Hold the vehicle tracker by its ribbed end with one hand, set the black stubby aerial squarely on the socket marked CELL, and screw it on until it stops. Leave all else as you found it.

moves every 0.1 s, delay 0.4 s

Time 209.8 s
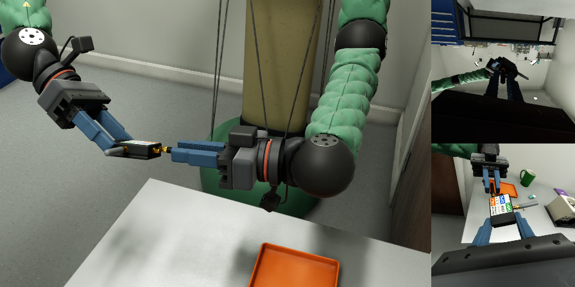C536 R464604387571546447471450418049e394527530 L485603385405510529471493405017e584603488

L500499501556495484500e498490491
L500498501556494484500
L501497501555494484500
L501498502555495484500
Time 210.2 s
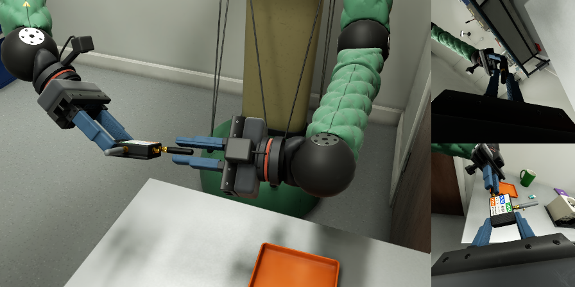C536 R464604387571546447471450418049e394527530 L485603385405510528486569429017e585603488

L501498501556495483500
L501498501556494483500
L501498501556494484500
L501499501555494484500
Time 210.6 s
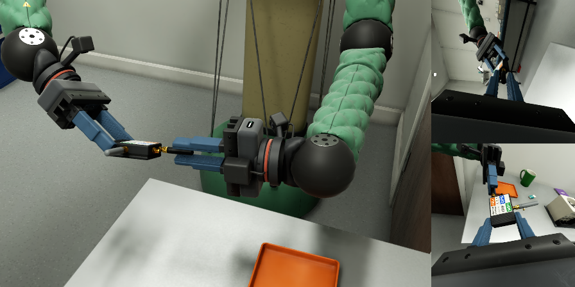C536 R464604387571546447471450418049e394527530 L485603385405509528513599510017e586603487

L500498501556494484500e499490491
L500498501555495484500
L501498501556495484500
L501498501555494484500
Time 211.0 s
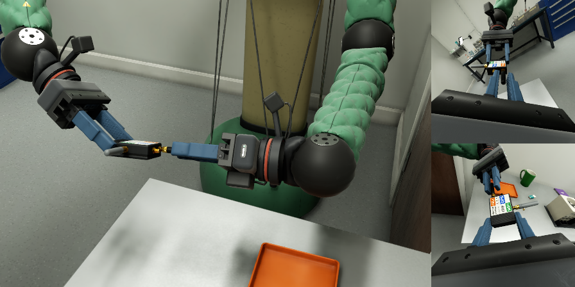C536 R464604387571546447471450418049e394527530 L485603385405510529528564571017e587603487

L501498501556494483500
L501498501546495486500
L500498501525498493500
hold
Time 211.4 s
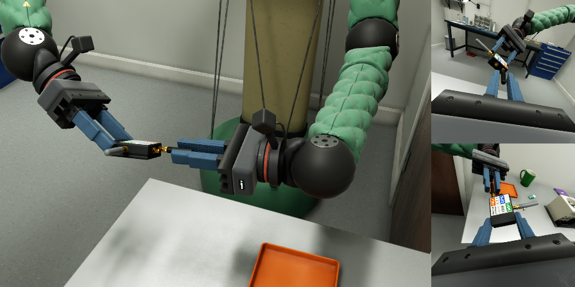C536 R464604387571546447471450418049e394527530 L485603385405509529528486595017e589602486

L500498501500500500500
hold
L501498501499500500483
hold
